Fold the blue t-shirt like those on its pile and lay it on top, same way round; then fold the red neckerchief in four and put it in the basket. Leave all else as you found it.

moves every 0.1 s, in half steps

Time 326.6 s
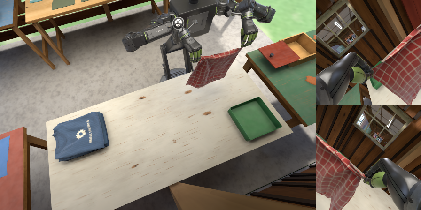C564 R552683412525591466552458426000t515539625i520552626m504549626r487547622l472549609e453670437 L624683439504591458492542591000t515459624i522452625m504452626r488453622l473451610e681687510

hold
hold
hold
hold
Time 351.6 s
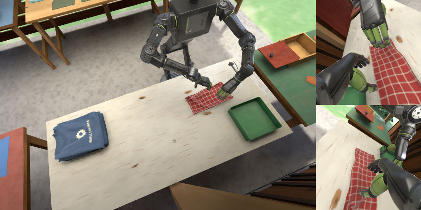C564 R573752408500600500599500511072t515503624i521590625m504590626r487590622l472592608e481677420 L607752394500600500583500556072t515497624i521410625m504410625r487409622l472407608e651711476

R537528513500484500500 L471526475500516500500
R532528513500484500500 L472528479499516498500
R527532511500482500500 L476530481499516498500
R525532508500484500500 L479530484498514501500
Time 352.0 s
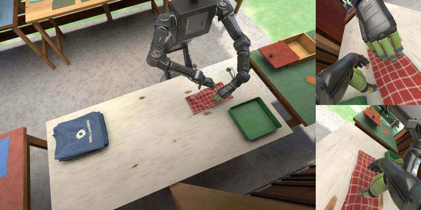C564 R580758410499600500597500523073t515503624i521590625m504591626r487591622l472592608e489683418 L601758388501600500589499545073t515497624i521410625m504409625r487409622l473407608e640711469

R519536507500486500500 L483532489498514501500
R515536506500488500500 L486536493499512498500
R511538504500492500500 L488538495499508498500
R510540505499496498500e518524500 L489540496500504500500
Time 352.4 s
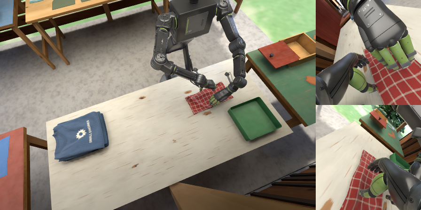C564 R584766411499600501595501532073t515503624i521590625m504591626r487591622l472592608e494690418 L597766386500600500593500537073t515497624i521410625m504409625r487409622l473407608e631711465

R508544504497498500500e517524501 L492544496500504500500
R505544503498496501500e517526501 L493544498e461492485
R503536503e514520501 L496536501
R501524502 L500522500499502498500
